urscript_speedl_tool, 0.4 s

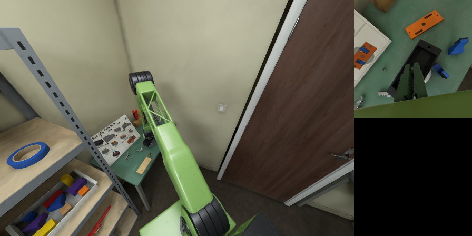R -294 915 854, -23 82 53, 92 0 39, 7. Base. Camera 1002, 0 61 79, 100 0 0

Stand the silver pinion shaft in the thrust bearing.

speedl(in_tool([-0.003, 0.000, 0.004, 0.00, 0.00, 0.00]), a=5)
rq_move(202)
set_base([0.000, 0.000, 0.000])
